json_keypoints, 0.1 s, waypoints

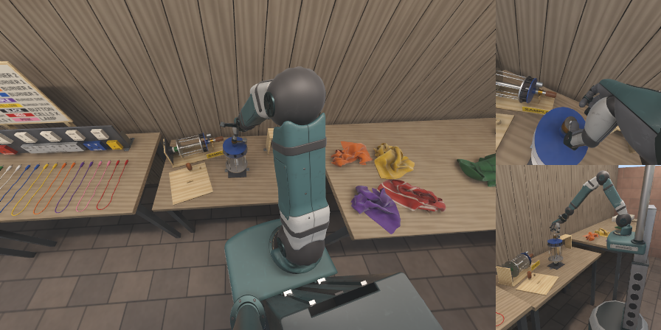R 627 60 320, 10 29 -95, 94 -33 0, 21, tips 16 22 106, 17 72 108, 6 44 74. Camera 10 154 926, 56 -15 -82, -26 -96 0
{"arm": {"points": [614.6, 24.7, 434.6, 607.2, 66.4, 320.5, 646.0, 52.9, 320.4], "thumb": [16.3, 21.7, 106.3], "index": [16.6, 71.9, 107.8], "middle": [6.2, 43.7, 74.2]}}

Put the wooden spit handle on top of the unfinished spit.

{"arm": {"points": [614.5, 25.3, 438.5, 607.3, 66.7, 324.2, 646.1, 53.4, 324.3], "thumb": [16.4, 22.0, 106.3], "index": [15.9, 72.8, 107.4], "middle": [6.2, 43.7, 74.3]}}
